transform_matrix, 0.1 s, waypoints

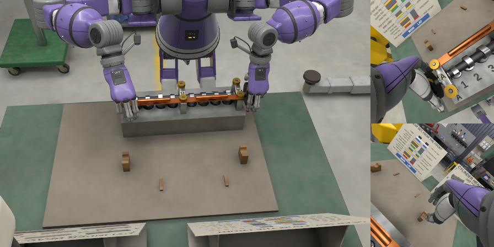R 528 -226 215, 0 0 -100, 96 26 0, 31, tips 15 24 124, 24 70 126, 7 70 125, -10 40 66. L 388 160 120, -39 0 -92, -92 -1 39, 96, tips 15 9 124, 24 -102 125, 7 -102 125, -10 -40 66. Base. Camera 1261 -134 1001, -65 6 -76, 8 100 1
right matrix: -0.264 0.964 0.004 0.528 0.964 0.264 0.004 -0.226 0.003 0.005 -1.000 0.215; gripper: 0.031; thumb: 0.015 0.024 0.124; index: 0.024 0.070 0.126; middle: 0.007 0.070 0.125; ring: -0.010 0.040 0.066
left matrix: 0.008 -0.920 -0.391 0.388 -1.000 -0.008 -0.001 0.160 -0.002 0.391 -0.920 0.120; gripper: 0.096; thumb: 0.015 0.009 0.124; index: 0.024 -0.102 0.125; middle: 0.007 -0.102 0.125; ring: -0.010 -0.040 0.066
base: 0.000 0.000 0.000

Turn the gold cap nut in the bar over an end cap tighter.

right matrix: -0.269 0.963 0.001 0.528 0.963 0.269 0.002 -0.226 0.002 0.002 -1.000 0.215; gripper: 0.032; thumb: 0.013 0.023 0.124
left matrix: 0.005 -0.919 -0.393 0.389 -1.000 -0.008 0.005 0.159 -0.007 0.393 -0.919 0.120; gripper: 0.079; thumb: 0.015 -0.002 0.124; index: 0.024 -0.092 0.125; middle: 0.007 -0.091 0.125
